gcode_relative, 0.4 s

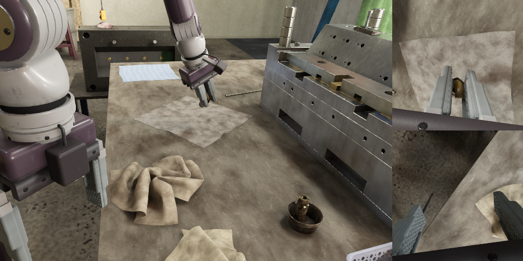R 414 16 936, 0 0 -100, 0 100 0, 94. L 296 576 879, 12 37 -92, -41 -83 -38, 18. Camera 675 -126 1198, -45 76 -47, 85 52 4

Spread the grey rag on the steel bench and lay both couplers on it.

T2 G91 G1 X-88.4 Y27.6 Z-17.5 A0.8 B13.2 C3.6 S0.0
